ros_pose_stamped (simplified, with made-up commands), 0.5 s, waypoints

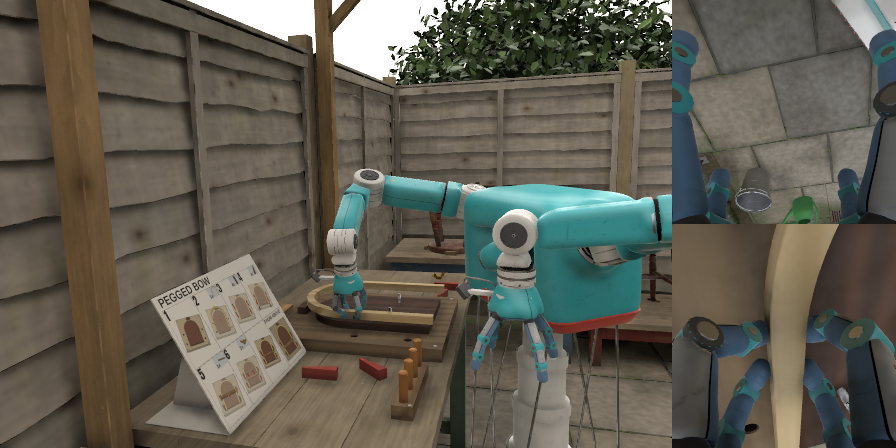R 453 -211 87, -14 -20 -97, -97 -19 18, 29, tips 0 -20 121, 22 0 122, 0 22 122, -21 0 122. L 350 405 186, 0 0 -100, 0 -100 0, 126, tips 0 73 123, 73 0 123, 0 -73 123, -73 0 123. Base. Camera 852 1161 557, -25 -95 -15, -96 26 -4
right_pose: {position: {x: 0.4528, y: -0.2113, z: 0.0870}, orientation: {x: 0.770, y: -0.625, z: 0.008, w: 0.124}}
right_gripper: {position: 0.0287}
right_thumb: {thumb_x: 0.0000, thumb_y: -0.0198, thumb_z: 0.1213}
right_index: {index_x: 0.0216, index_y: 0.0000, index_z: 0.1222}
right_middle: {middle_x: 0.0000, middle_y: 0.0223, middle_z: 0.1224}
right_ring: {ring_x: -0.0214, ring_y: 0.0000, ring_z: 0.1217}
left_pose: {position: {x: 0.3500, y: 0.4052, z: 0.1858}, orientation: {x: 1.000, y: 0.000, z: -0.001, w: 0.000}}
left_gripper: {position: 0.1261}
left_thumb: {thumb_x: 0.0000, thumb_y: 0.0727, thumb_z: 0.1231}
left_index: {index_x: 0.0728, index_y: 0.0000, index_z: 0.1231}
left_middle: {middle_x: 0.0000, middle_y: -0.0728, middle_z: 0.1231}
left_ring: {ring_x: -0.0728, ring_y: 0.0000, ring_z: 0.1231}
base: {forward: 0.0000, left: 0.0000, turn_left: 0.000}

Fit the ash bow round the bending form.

right_pose: {position: {x: 0.4544, y: -0.2139, z: 0.0674}, orientation: {x: 0.765, y: -0.632, z: 0.003, w: 0.126}}
right_gripper: {position: 0.0140}
right_thumb: {thumb_x: -0.0010, thumb_y: 0.0072, thumb_z: 0.1033}
right_index: {index_x: -0.0185, index_y: 0.0000, index_z: 0.0912}
right_middle: {middle_x: -0.0030, middle_y: -0.0184, middle_z: 0.0901}
right_ring: {ring_x: 0.0189, ring_y: 0.0000, ring_z: 0.0853}
left_pose: {position: {x: 0.3501, y: 0.4051, z: 0.1857}, orientation: {x: 1.000, y: 0.000, z: 0.000, w: 0.000}}
base: {forward: 0.0000, left: 0.0000, turn_left: 0.001}
